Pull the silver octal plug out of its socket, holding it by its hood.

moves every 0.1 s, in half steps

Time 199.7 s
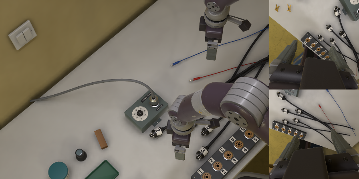C562 R535805447500600500521500598094e576696424 L507828375500600500522500598094e539714351

R502498498 L502498498
R496506496502500504500
R486520493506500508494
R474538489509498516500
R463554484511496524495
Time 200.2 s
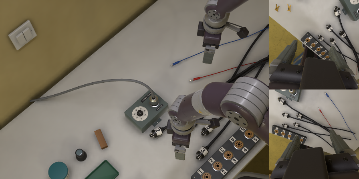C562 R531811446492600504520497598083e574697424 L507828375500600500522500598094e539714351

R453564484513496531500
R449570482513498535495
R447572480512498539500
R447574480510498538496
R445572478510498538500
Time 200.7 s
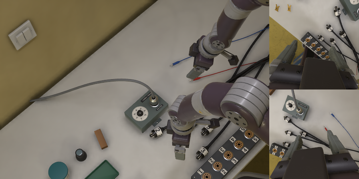C562 R517830441464592513520493598074e561709426 L507828375500600500522500598094e539714351

R447570476508498538495
R449570478506498540500
R449570478506498540495
R449568478504498540500
R449568478502498540496
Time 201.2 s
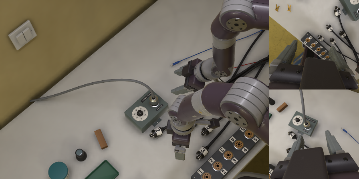C562 R504847437438577517521494598064e546733425 L507828375500600500522500598094e539714351

R451566478502498538500e454622492 Le496502500
R455564480503498536500
R465550483501498530500
R477536485499500522500
R486520491499500514500
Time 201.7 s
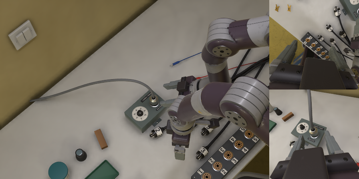C562 R493862432419556517521500598060e538759423 L507828375500600500522500598094e539714351

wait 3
R502498498
hold
hold
R502496498
hold
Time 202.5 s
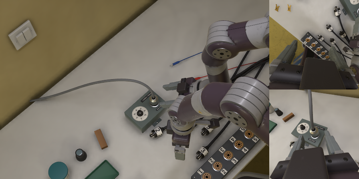C562 R493862432418555517520500598060e538762423 L507828375500600500522500598094e539714351

hold
R500500498500500502495
R488510500
R474522503500500500496
R464532507
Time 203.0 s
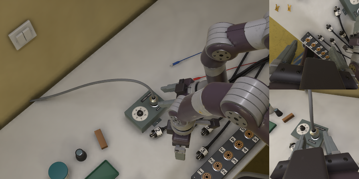C562 R490865432418554517520500598051e537764423 L507828375500600500522500598094e539714351

R460536506
R462532504
R470526505
R486512501500498500500
R498502500500498500497
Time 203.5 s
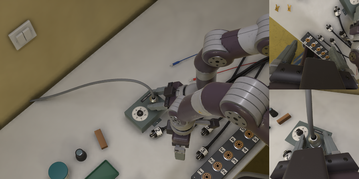C562 R481872434418554517520500598051e536772423 L507828375500600500522500598094e539714351

hold
R502498498500500500460
R502498498500500500460
R500498498500500500490
R500498498500500500490
R500498498500500500490
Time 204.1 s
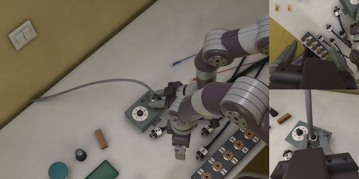C562 R481872434418554517520500598030e536772423 L507828375500600500522500598094e539714351

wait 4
R500494498
R500490498500500502500
R500486498
R500484498
R500480498
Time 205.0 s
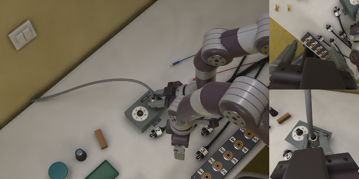C562 R481872434418555516520500598030e536771423 L506828376500600500522500598094e539714351

R500478498502500504500
hold
R500478498
R500478498
R500484498
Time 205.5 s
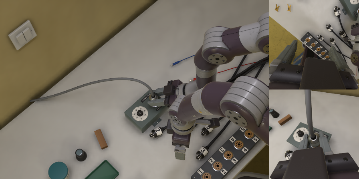C562 R481869434417554517520500598030e536769423 L507828375500600500522500598094e539713351

R504496496
R504494498
R504484498
R504478498
R504482498
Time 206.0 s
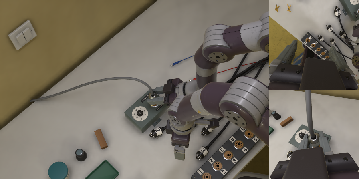C562 R481866434417554517520500598030e536766423 L507828375500600500522500598094e539714351

R504492498
hold
hold
R504488502500502496500
R508480508498502490500
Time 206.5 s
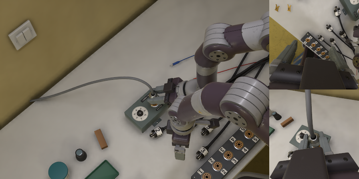C562 R481865434418555517520500598030e536764423 L507828375500600500522500598094e539714351

R513484515497504480500
R519496521493506472500
R523500525491506466500
R525502525491506464500
R525504525491506464500
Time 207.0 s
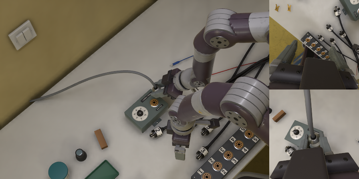C562 R486864440435574516524500597030e537752427 L507828375500600500522500598094e539714351

R525504525491508464500
R527502525491508464500
R527500525489508464500
R527500525489506464500
R525500525489506464500
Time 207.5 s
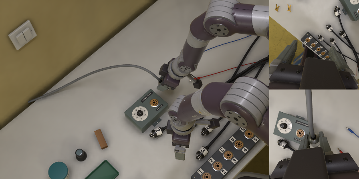C562 R492865446463592512530499595030e537746432 L507828375500600500522500598094e539714351

R521500521489506470500
R519500517491506474500
R521500515491504476500
R521506515491504474500
R521516515489504472500
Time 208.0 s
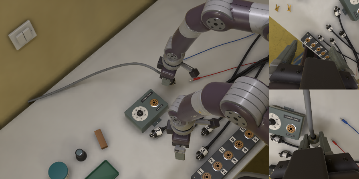C562 R498866451488599504534500594030e536747436 L507828375500600500522500598094e539714351

R517530513487504469500
R514544509487504469500e467564525 Le500502500
R510560504489502472500
R510574498489500474500
R506566496491500480500
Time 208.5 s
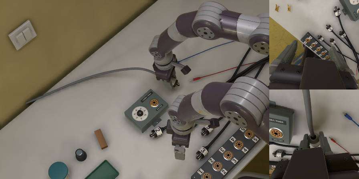C562 R501879454516598493537501593030e531767441 L507828375500600500522500598094e539714351

R502542496494500488500
R502526498
R502518498
R500508498
R500502498
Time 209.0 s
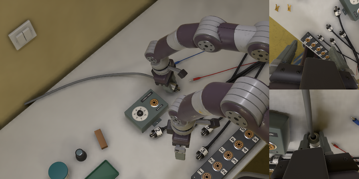C562 R501887453522597490537501593030e532780440 L507828375500600500522500598094e539714351

hold
hold
hold
R502500498500500498500
R502504498
R502498498500500500500
